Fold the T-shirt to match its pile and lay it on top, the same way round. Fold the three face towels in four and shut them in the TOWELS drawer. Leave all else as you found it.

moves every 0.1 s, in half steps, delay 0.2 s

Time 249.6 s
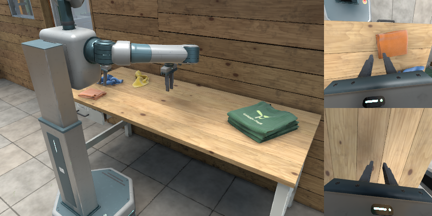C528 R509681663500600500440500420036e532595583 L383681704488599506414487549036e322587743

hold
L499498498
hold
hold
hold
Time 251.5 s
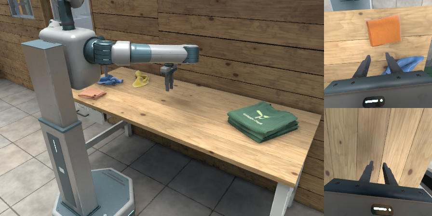C528 R509680663500600500440500420036e532595583 L382673729497600501416497555057e303581740

L492492611499506496500
L492496611499506498500
L493496613501506497504
L493498613502506499500
L492498611502506499500
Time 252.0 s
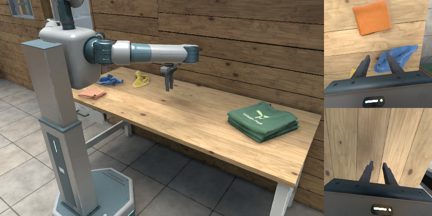C528 R509680663500600500440500420036e532594583 L381672752500600499419500558065e300581739

L490498611502506499500e530498508
L490498611502506499503e533502510
L491496613502506499500e542502511
L492496611503506501500
L492498611503506501500
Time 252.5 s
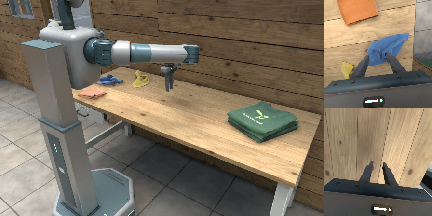C528 R509680663500600500440500420036e532594583 L379672774500600498421501562068e304581740

L492496604
L493498577502504499500
L495498542502502499503
hold
hold
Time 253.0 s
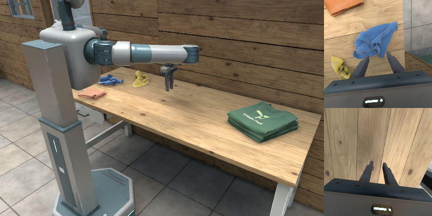C528 R509680663500600500440500420036e532595583 L378672793500600499423501564071e312583742

hold
hold
hold
hold
hold
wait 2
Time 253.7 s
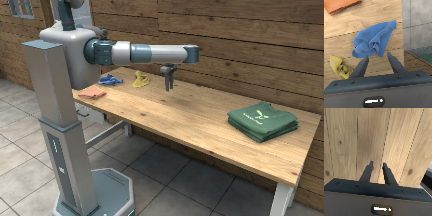C528 R509680663500600500440500420036e532595583 L378672793500600499423501564071e312583742

L501496497
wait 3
L501498496 B500501500
L502498493 B501502500
L503498490 B501503500
L505498490 B501504500
L506498487 B501506500
L507496485 B502507500
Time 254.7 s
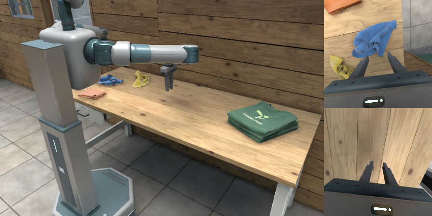C528 R508680664500600500440500420036e532595584 L378672793500600499423500564071e312583743

L509498482 B502507500
L511498482 B503508500
L514498478 B503509500
L515498476 B503510500
L517498475 B503511500
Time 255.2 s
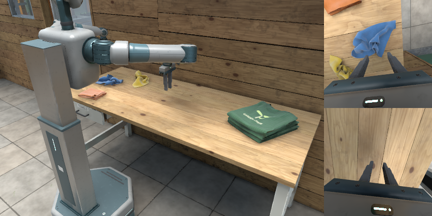C528 R506680667500600500440500420036e529595588 L377672794500600499423500564071e309583747

L518496473 B503512500
L519498470 B503512500
L520498467e513492502 B504513500
L522498467 B504514500
L522498467 B504514500
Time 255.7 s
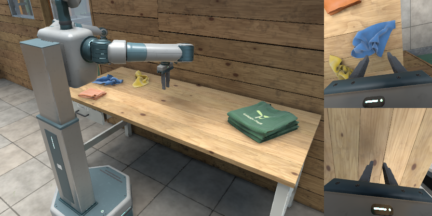C528 R502680672500600500440500420036e525595593 L377672794500600499423500564071e306582752

L522500465 B505515500
L524498464 B505515500
L525498464 B504516500
L525498462 B504516500
L526496459 B505516500
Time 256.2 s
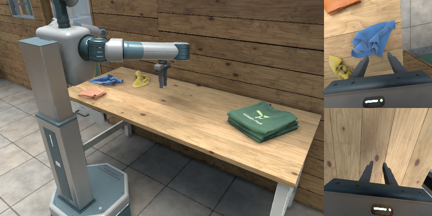C528 R497680679500600500440500420036e520595600 L377672795500600499423500564071e302581759

L527496461 B505516500
L529498460 B505517500
L527498461 B505517500
L525498462 B505517500
L525498462 B505517500
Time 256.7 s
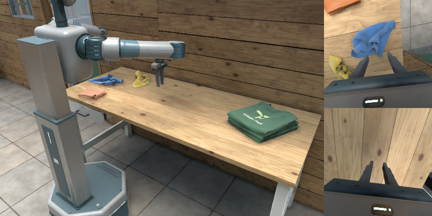C528 R491681686500600500440500420036e515595607 L377672795500600500423500564071e299581767

L526498459e524492502 B505516500
L526498459e527496503 B505516500
L527498461e524494502 B504516500
L525496464e524498502 B504516500
L524498464 B505515500
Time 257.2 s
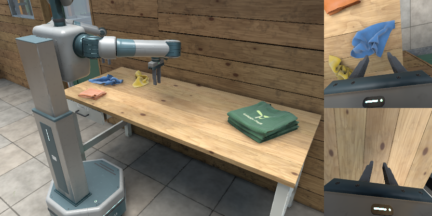C528 R486680694500600500440500420036e509594614 L377672795500600500423500564071e297580775

L524496464 B505515500
L524498466 B504514500
L522498467 B504513500
L518498466 B504513500
L519498468 B503512500
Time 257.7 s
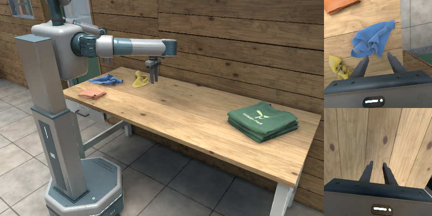C528 R481681700500600500440500420036e504595621 L377672795500600499423500564071e296580781

L518498473 B503511500
L516498473 B503510500
L517498475 B503510500
L516498478 B503509500
L512498481 B502508500
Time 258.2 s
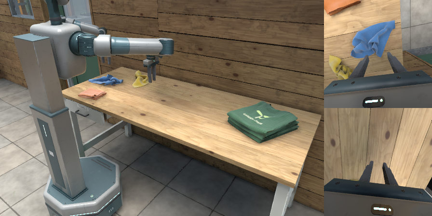C528 R477680705500600500440500420036e501595626 L377672794500600499423500564071e295580786

L511498482 B502507500
L509498482 B502506500
L507496485 B501505500
L507498489 B501504500
L505498490
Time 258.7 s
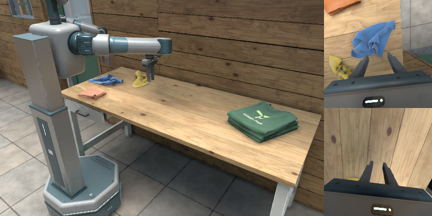C528 R475680709500600500440500420036e498595629 L377672794500600499423500564071e295580790

B501501500
hold
hold
hold
R497498499 L497498499500502500497
